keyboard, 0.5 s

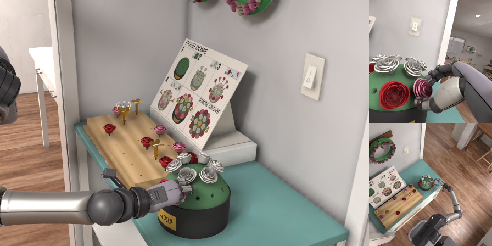R -1 537 849, 34 59 73, 88 -48 -2, 35, tips 13 13 104, 20 62 105, 6 61 105, -8 36 47. Base. Camera 1503, 1 39 92, 100 -3 0

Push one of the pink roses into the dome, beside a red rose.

> d3 f5 w7 x15 thumb -1 0 0 middle -1 1 0
